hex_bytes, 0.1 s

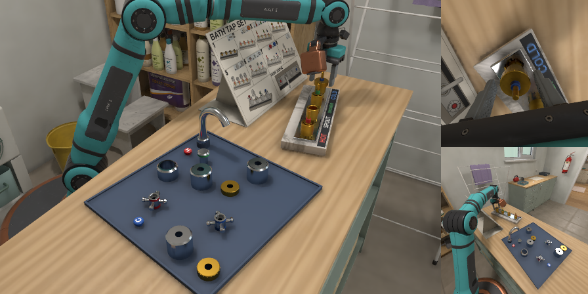R 327 573 1192, 0 100 0, 78 0 -62, 59. Base. Camera 652, -1 58 82, 100 1 0

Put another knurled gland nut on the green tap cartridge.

7F67FA757800800800766800800800
